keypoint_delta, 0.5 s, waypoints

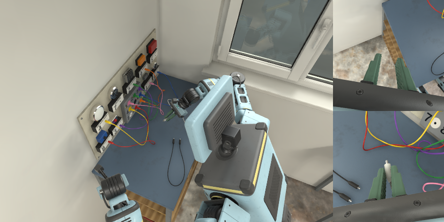R 20 1152 870, -68 69 -26, -53 -22 82, 11. L -214 968 372, -22 91 35, 86 0 51, 28. Base. Camera 1279, 1 78 63, 100 -1 0

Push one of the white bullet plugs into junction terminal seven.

R415493442479495630514495617 L500500500 B500500500
